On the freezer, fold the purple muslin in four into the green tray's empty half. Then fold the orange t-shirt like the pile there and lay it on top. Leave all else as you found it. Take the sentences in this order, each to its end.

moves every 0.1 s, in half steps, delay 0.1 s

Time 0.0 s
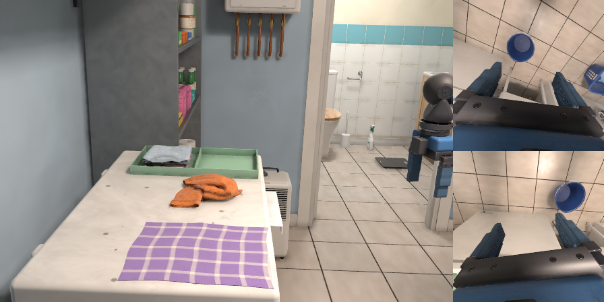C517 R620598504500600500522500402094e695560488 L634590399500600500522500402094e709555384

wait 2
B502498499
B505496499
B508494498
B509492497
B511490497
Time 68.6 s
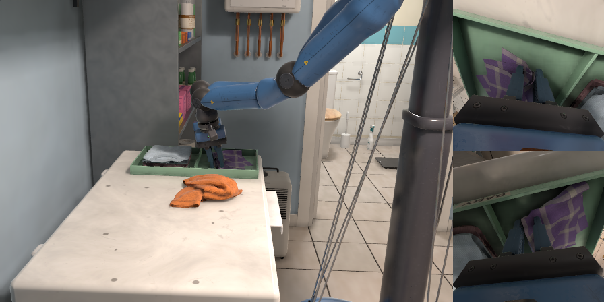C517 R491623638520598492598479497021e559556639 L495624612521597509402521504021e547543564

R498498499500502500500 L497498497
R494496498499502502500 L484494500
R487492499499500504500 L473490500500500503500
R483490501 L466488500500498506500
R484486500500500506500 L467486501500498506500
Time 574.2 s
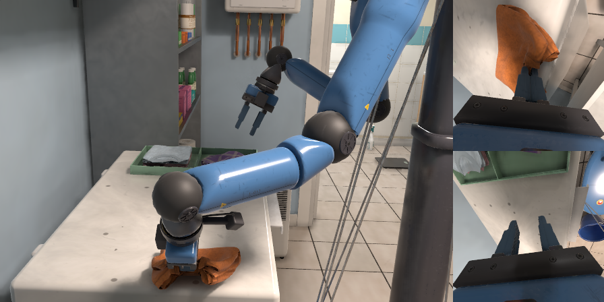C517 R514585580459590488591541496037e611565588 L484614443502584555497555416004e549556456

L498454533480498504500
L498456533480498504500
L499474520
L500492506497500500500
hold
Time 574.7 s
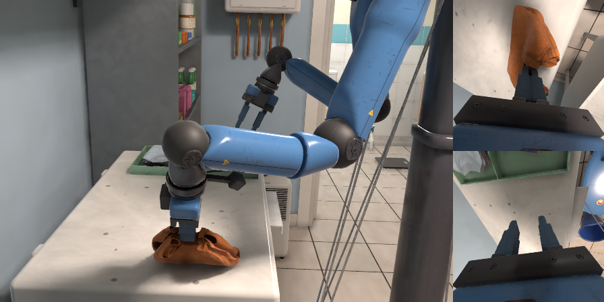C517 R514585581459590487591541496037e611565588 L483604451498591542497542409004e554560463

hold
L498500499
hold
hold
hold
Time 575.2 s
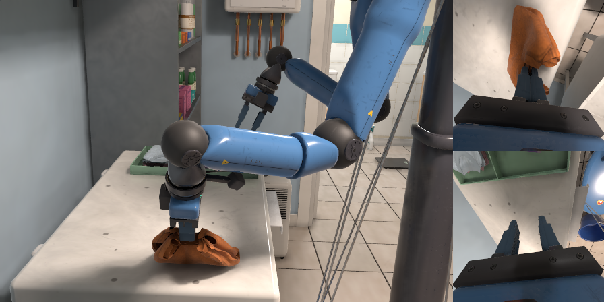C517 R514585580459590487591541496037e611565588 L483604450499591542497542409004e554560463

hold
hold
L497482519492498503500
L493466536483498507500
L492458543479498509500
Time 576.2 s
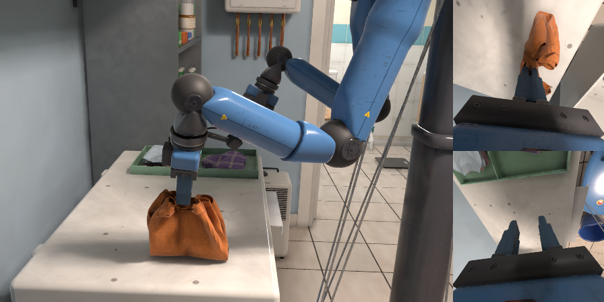C517 R514585580459590488591541496037e611565588 L478591468490597522496521402004e557563473

L477478557
L476484556
L474488554
L474488554501500498500
L474488554
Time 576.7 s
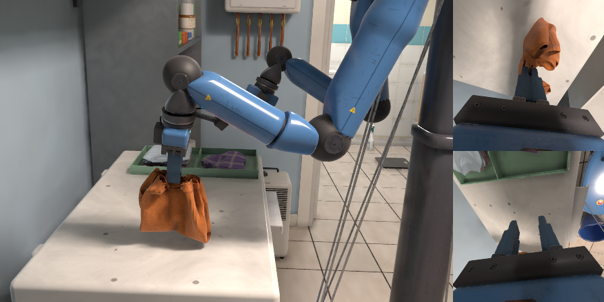C517 R514585581459590487591541496037e611565588 L472587484491598519497519402004e551560478

L474488554
L474488554500500500500
L474488554
L477490557500502497500
L479494558
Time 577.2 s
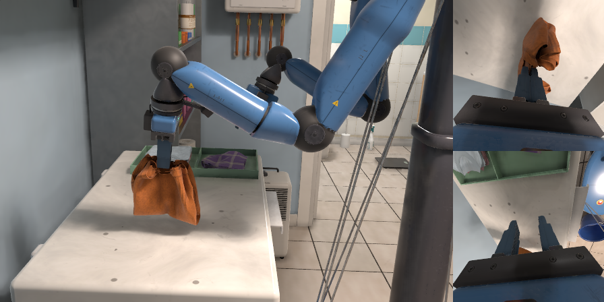C517 R514585581459590487591541496037e611565588 L465584499492598519496519402004e543557483

L481496558501500498500
L481496558501500498500
L481494558501500498500
L482494561501500498500
L482494561501500498500
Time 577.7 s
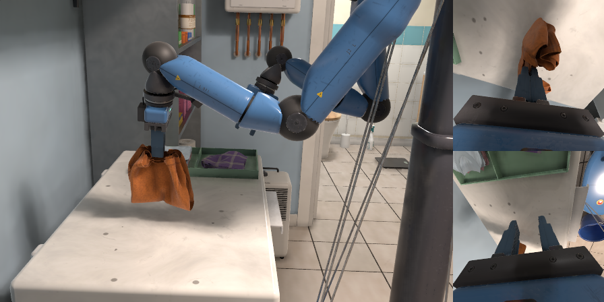C517 R514585580459590488591541496037e611565588 L459583516494598520497520402004e537553490

L481496558
L481494558501502498500
L481494558
L481494558501500498500
L484496555501500498500
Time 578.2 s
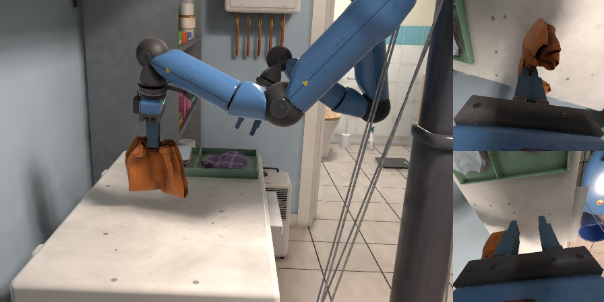C517 R514585580459590488591541496037e611565588 L454582532496598520497520402004e530546497

L491496535501500498500
hold
hold
hold
hold
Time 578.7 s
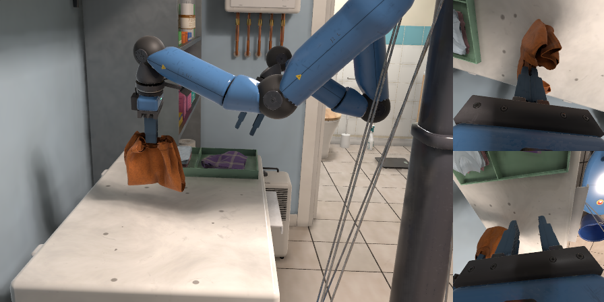C517 R514585580459590487591541496037e611565588 L453581536497598521497521402004e528544499

L500500500
hold
hold
hold
hold
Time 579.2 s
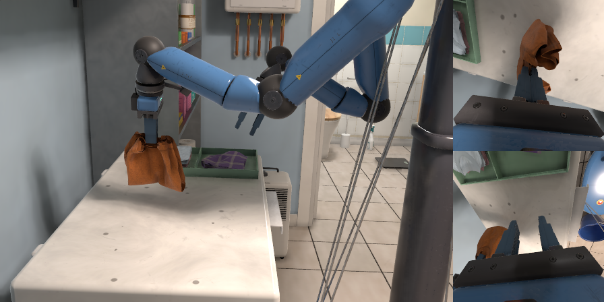C517 R514585581459590487591541496037e611565588 L453582536497598521497521402004e528544499

hold
hold
hold
hold
hold
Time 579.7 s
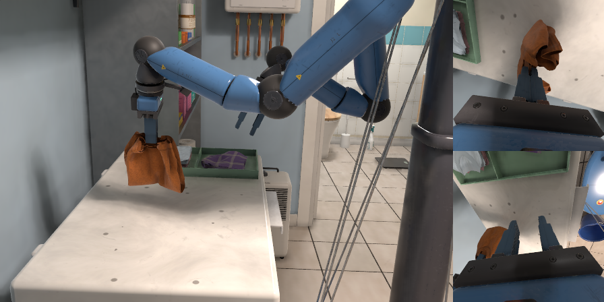C517 R514585581459590487591541496037e611565588 L453582536497598521497521402004e528544499

hold
hold
hold
hold
hold
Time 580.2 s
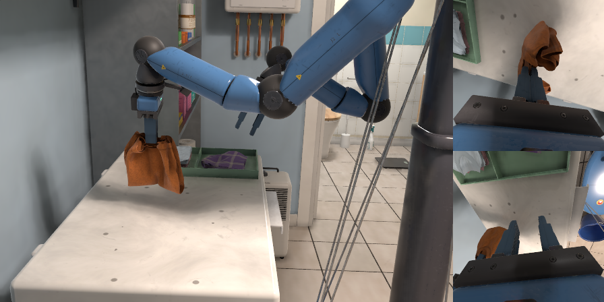C517 R514585580459590487591541496037e611565588 L453582536497598521497521402004e528544499

hold
hold
hold
hold
hold
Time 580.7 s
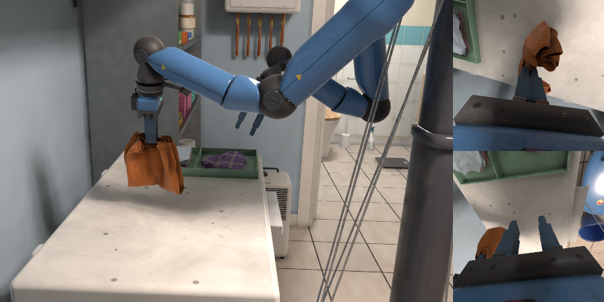C517 R514585581459590487591541496037e611565588 L453582536497598521497521402004e528544499

hold
hold
hold
hold
hold
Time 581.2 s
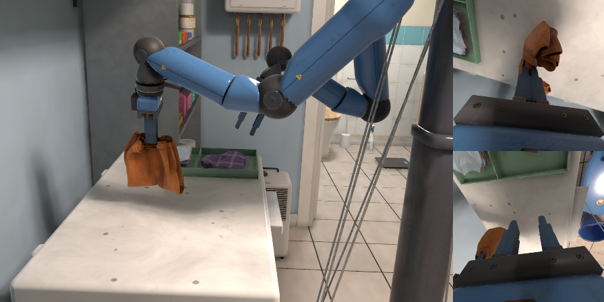C517 R514585581459590487591541496037e611565588 L453582536497598521497521402004e528544499

hold
hold
hold
B500498500
B500492500
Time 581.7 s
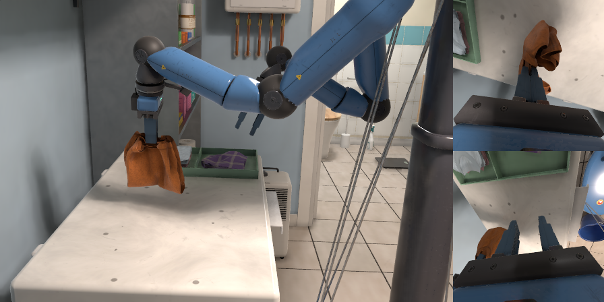C517 R514585581459590488591541496037e611565588 L453582536497598521497521402004e528544500

B500482500
B500471500
B499461500
B499454499
B499450499
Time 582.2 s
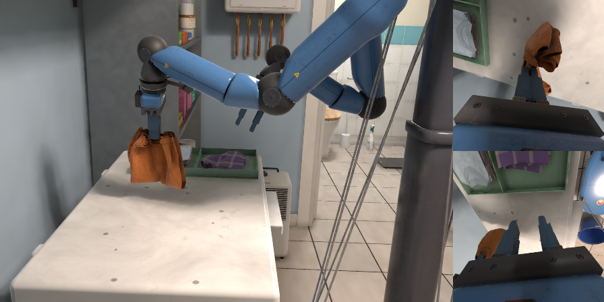C517 R515585597459590488591541496037e612565605 L454582553497598521497521402004e529544516

B500449500
B499449500
B499451500
B499456500
B500463500
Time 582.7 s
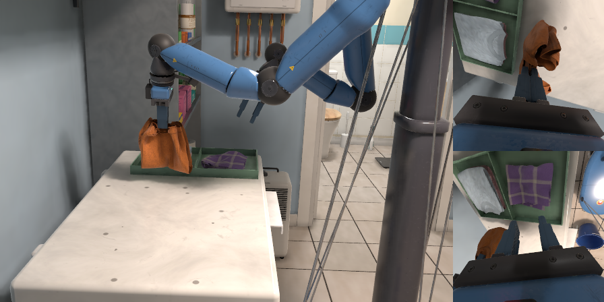C517 R517585623459590487591541496037e613565628 L455582579497598521497521402004e530544539

B500471500
B500481500
B500491500
hold
hold
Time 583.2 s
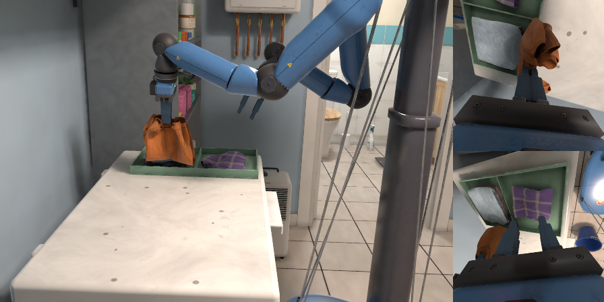C517 R517585635459590487591541496037e614565642 L456582591497598521497521402004e531544553

hold
hold
hold
hold
hold
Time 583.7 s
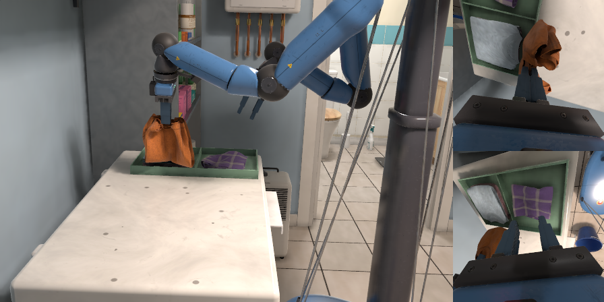C517 R517585634459590487591541496037e614565642 L456582590497598521497521402004e531544553

hold
hold
hold
hold
hold
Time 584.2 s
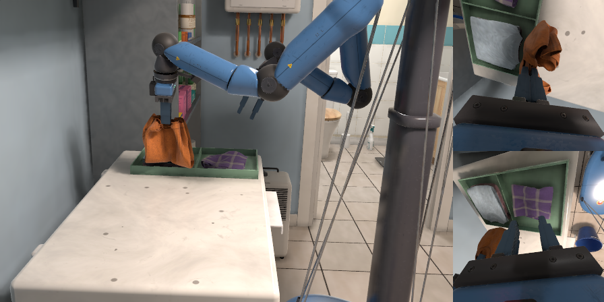C517 R517585634459590488591541496037e614565642 L456582590497598521497521402004e531544553

hold
hold
hold
hold
hold
